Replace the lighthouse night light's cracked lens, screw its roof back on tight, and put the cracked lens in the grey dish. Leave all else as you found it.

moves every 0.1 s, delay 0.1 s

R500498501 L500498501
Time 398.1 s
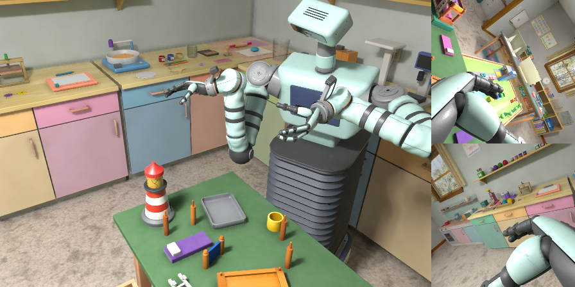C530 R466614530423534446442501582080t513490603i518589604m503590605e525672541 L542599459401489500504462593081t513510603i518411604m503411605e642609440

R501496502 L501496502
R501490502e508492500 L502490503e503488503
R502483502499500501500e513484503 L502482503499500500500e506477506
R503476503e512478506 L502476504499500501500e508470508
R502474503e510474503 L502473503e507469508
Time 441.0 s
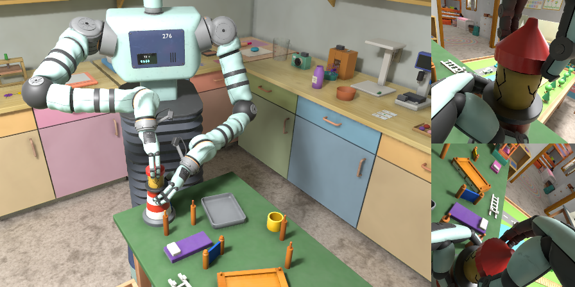C530 R456647472500600500527500404050t514508605i517571606m503571605e374593489 L456669472419558489487500599054t513494604i518429605m503426605e528640562

R500499501500453500500i499473495e471484504 Lt502458488i499526495m501517497
R500499501501448500500t503544484i499469492m501484497 Lt501465492i499522497m501515498
R500499501501447500500 Lt500472495i499516498m501512498
R499499502501448499500i500469492 Lt499480498i499511499m500509499
R499499501500451499500t502538488i500473495m501486498 Lt498486499i499507500m500507500
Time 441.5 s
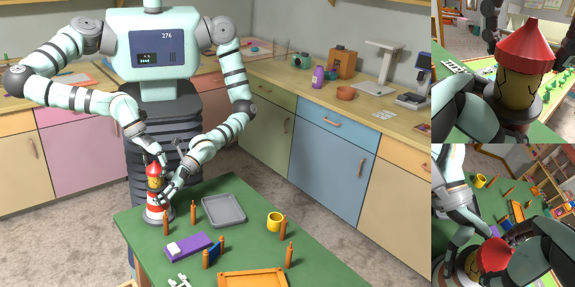C530 R456647472498600500592502461047t514510605i517571605m503570605e365582489 L456669472419558489486500599055t513495604i518429605m504426605e528640562

R500499500500451500500t501532491i500477496m501488498 Lt498487500i499506500m500506500
R500499501501450500500t500526494i500482497m501490498 Lt499480498i499510499m500509499
R500499502501448499500t499519497i500486499m501492499 Lt500467494i499519498m500514498
R500499502501447499500t499517497i500488499m501493499 Lt502453485i499529494m500519496
R500499502501447500500t500518497i500486498
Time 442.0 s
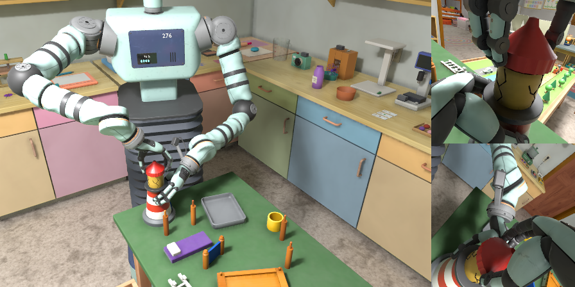C530 R456647472500600500585500552049t513510605i518571605m503571605e376587487 L456669472419558489486500599055t513495604i518429605m504426605e528640563

R500498502500446500500t502525495i500482497m501490498 Lt503453485
R499498502500446500500t504537489i499475495m501486497
R499498501499447501500t505544484i499471493m501484496 Lt502457488i499525495m500517497
R499497501499447501500t506546483i499470492m501483496 Lt500464492i499520497m500514498
R499497501499447501500 Lt499472496i500515499m501511499
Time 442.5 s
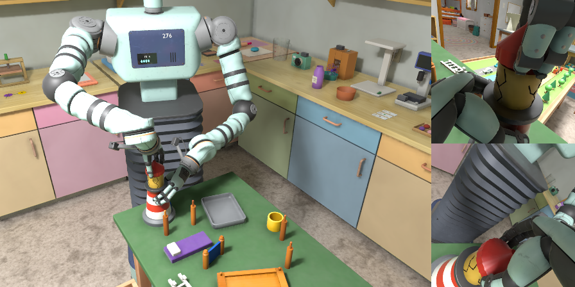C530 R456647472501600500511500599048t511509604i518570605m503570605e396588486 L456669472419558489487500599054t514495605i518429605m504427605e528640563

R499497501499447501500t506542486i499472494m500484497 Lt498481498i500509499m501508499
R499497501499449501500t506537490i499477496m500487498 Lt498485499i500506500m500506500
R499497501499467501500t505529493i500482497m500490498
R499498501499488501500t503521497i500487499m501493499 Lt499475497i499513499m500510499
Rt501516498i500490499m501495499 Lt500461491i499523496m500516497
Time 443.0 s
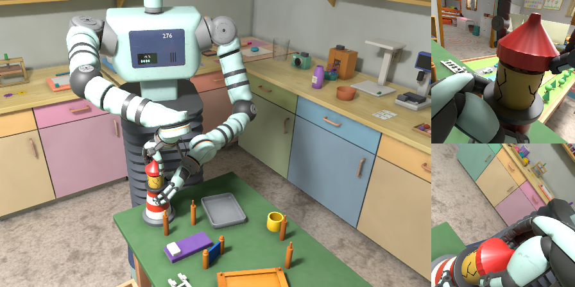C530 R456646472500600501431500572048t514509605i517570605m503569605e412585488 L456669472419558489487500599056t513496605i518428606m504426605e528640563

Rt500514499i500492500m501496500 Lt502453485i499529493m500519496
R498498500t501519497i499489499m501495499 Lt501461490i499523496m500515497
R498493500t502524496i499487498m500493499 L501500500t500485499i499509500m500506500
R498488500 L502500500t500501500i499499500m500499500
R491486497497500499500 L502499501t500501500i500498500m500498500
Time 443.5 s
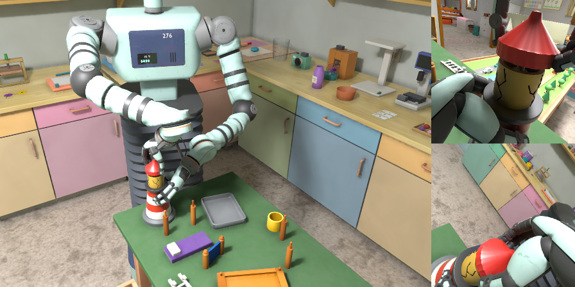C530 R456645472500600500429500571049t513508604i517570605m503569605e412585488 L456669472419558489487500599055t514495605i519429605m504426605e528640562

R483487492495500498500i500485499m501493499 L502499501t499501500i500498500m500498500
R473491487493500498500 L503499501t499502500i500498500m500498500
R464495482490500498500 L504498501t499504500i499494500m500495500
R459497480489500497500 L508492502500500498500t499508500i499491500m500492500
R458498479489500497500 L513486503499500494500t499506500m499495500
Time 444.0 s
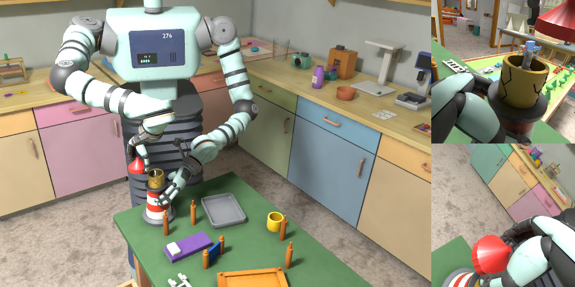C530 R442640464504599486429512570047t514509604i518571606m503568605e392582485 L459669472419558489487500599066t514501604i518422606m504421605e530640563

R461498480490500497500 L514484504499500489500t499503500
R465498483491500498500 L513484503498500485500
R472498486493500499500 L511485502498500482500t500499500
R479498490494500499500 L509484502498500481500
R488499495 L507483502498500482500
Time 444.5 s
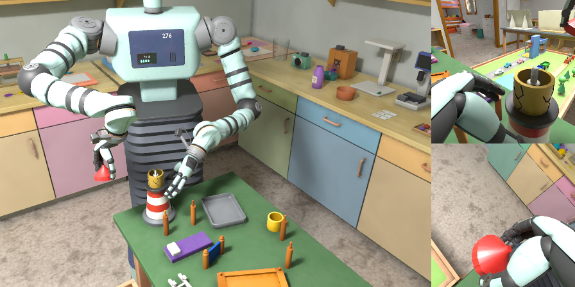C530 R425640455508595472430526567047t514509604i518571606m503568605e377584486 L465662473434574487487505599076t513505605i518417606m503417605e533639563

L505482501498500482500
L503483501499500483500
R501498501 L501484501499500484500e497494483
L499486501499500487500e496495485
L498489500499500490500
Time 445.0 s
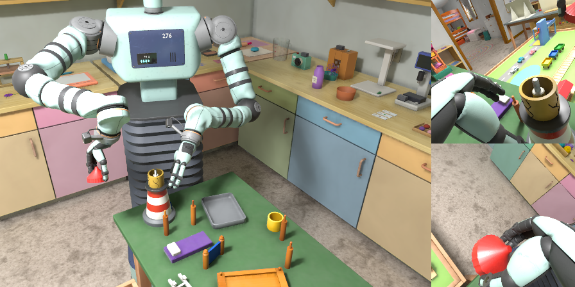C530 R422640453509595469430528566047t514509604i518571606m503568605e374585487 L469654473462591485490512599075t513504605i518417606m503417605e531637557

L499493500
L500497501500500498500
hold
hold
hold
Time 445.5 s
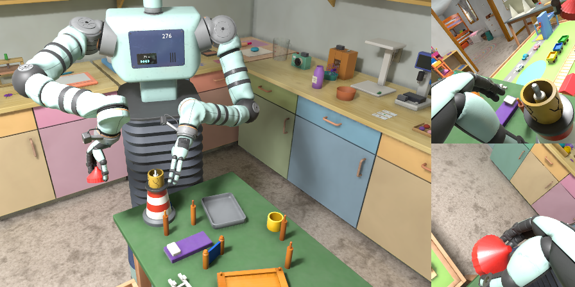C530 R422640453509595469430528566047t514509604i518571606m503568605e374585487 L469652473471594484491514599075t513504605i518417606m503417605e529636554

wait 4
L492500501t500495500i500504500m500505500
L483501500
L479501500t500495500i500504500m500505500
L478500500t500496500i500504500m500505500
L482500500t500495500i500504500m500505500
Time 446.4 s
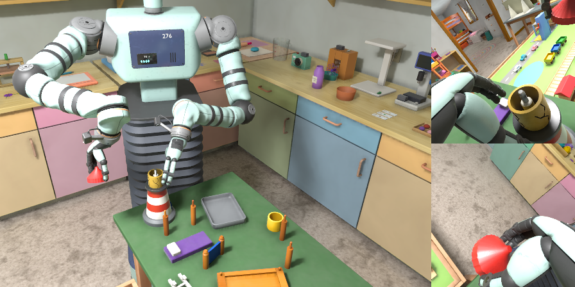C530 R422640453509595469430528566047t514509604i518571606m503568605e374585487 L462653473471594485491513599064t513499605i518422606m503423605e523637552

L487500500499501501500i500504500m500505500
L493499501t500496500i500504500m500505500
L498498501500500500500t500496500i500504500m500505500
Lt500496500i500504500m500505500
L501499501t500496500i500504500m500505500
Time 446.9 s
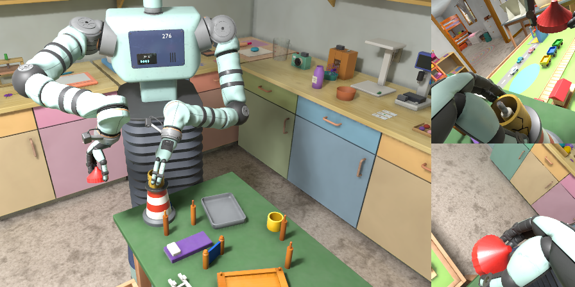C530 R422640453509595469430528566047t514509604i518571606m503568605e374585487 L456653472470594484492514599051t513493605i518428606m503430605e520637551

Lt500496500i500504500m500505500
Lt500496500i500504500m500505500
Lt500501500i500505500m500500499
Li500505500m500499500
Lt500499500i500501500m500501500
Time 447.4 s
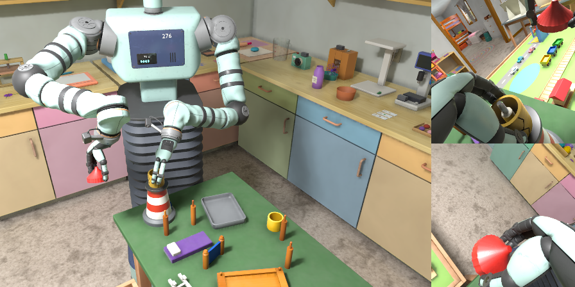C530 R422640453509595469430528566047t514509604i518571606m503568605e374585487 L457653472470594484492514599045t513492605i518434606m503433605e520637551

Lt500492499i500503499m500504499
Lt500485499i500507499m500506499
Lt501482498i499510499m500506499
L500496501i499510499e503497497
L500486501500497500500t501483497i499512498m500508498e505493490
L502475502500494500500e502492487
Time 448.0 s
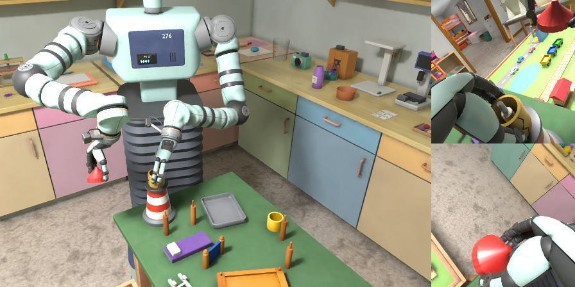C530 R422640453509595469430528566047t514509604i518571606m503568605e374585487 L457652472471594484491514599042t513489605i517435606m503435605e521636550

L510468502500491500500e501493489
L519468503500490500500e501497495
L533484504500488500500e509502508
L546504505500487500500e519506519
L551515506500487500500e525507525
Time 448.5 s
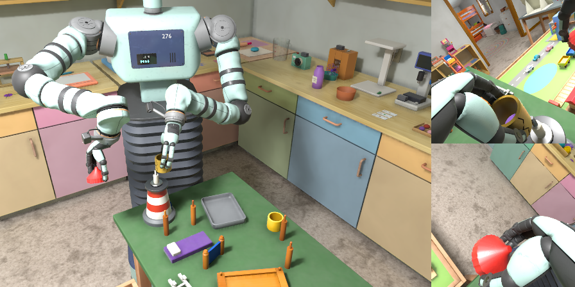C530 R422640453509595469430528566047t514509604i518571606m503568605e374585487 L468641473473594479472514595041t513489604i517435605m503436605e525636551

L550521506500487500500e524506526
L547524505500487499500e522504526
L545527505500487499500e520502525
L542531505500487500500t499482497i500510498m501507499e517502524
L538535505500488500500e512503521
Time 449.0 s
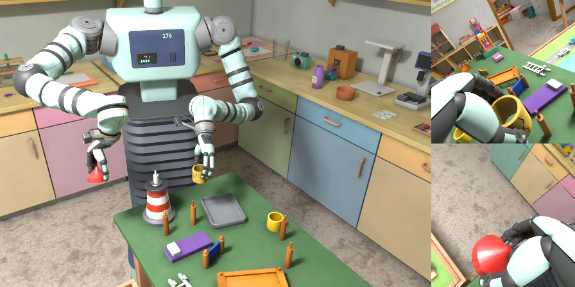C530 R422640453509595469430528566047t514509604i518571606m503568605e374585487 L494655475479594473450514586041t513489604i517435605m503436605e537638566

L531537504500488499500e506503517
L523537503500489499500
L513531502500491500500
L505524502500494500500
L501513502
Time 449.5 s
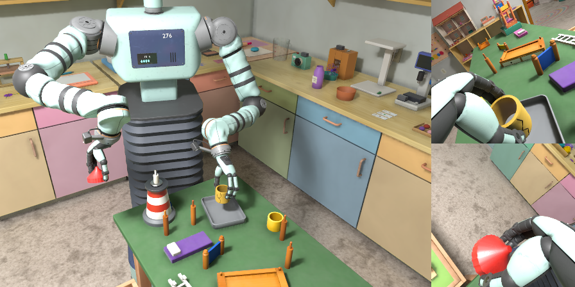C530 R422640453509595469430528566047t514509604i518571606m503568605e374585487 L507674477485594470434513574041t512489604i518435605m503435605e537640572

Lt502483497
L500499501500499500500
hold
hold
L500507500501500500500
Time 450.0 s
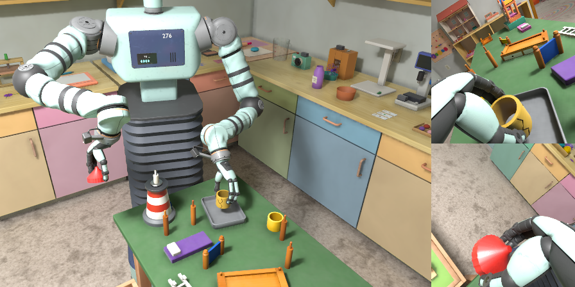C530 R422640453509595469430528566047t514509604i518571606m503568605e374585487 L508677477486594470433513573041t513490604i518436605m503435605e536641572

L500516499503500499500
L499516499503500499500e499499493
L499511500502500500500
L500505501501500500500
Rt503522497i498484498m501493498
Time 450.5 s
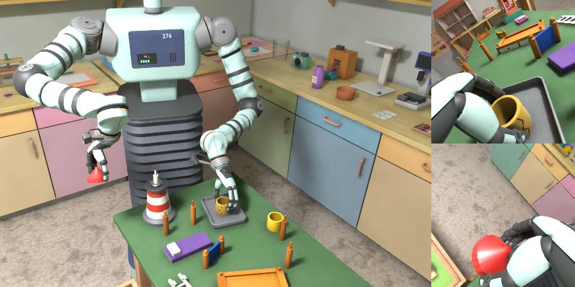C530 R422640453509595469430528566047t514509604i518571606m503568605e374585487 L507684476487595474433511573041t513490604i518436605m503435605e535640570

L500499501
hold
Lt501486499i500508499m500505499
L500499501500499500500t500495500i500503500m500502500
Rt500522496i500484498m500494499 L500499501500497500500t500501500i500499500m500499500
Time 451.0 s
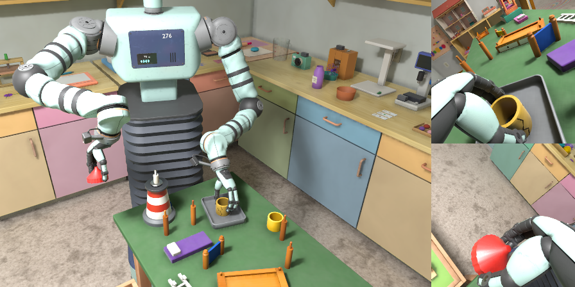C530 R422640453509595469430528566047t516509605i517571606m504567605e374585487 L508684476487596474433511573042t513490604i518436605m503435605e535641570

L500499501500497500500t500501500i500498500m500498500
L500499501500497500500t500501500i500498500m500498500
L500499501500496500500t500502500i500498500m500498500
Rt499522497 L499496501500496500500t500505500i500494500m500493500
L499486501500497500500t500509500i500489500m500488500
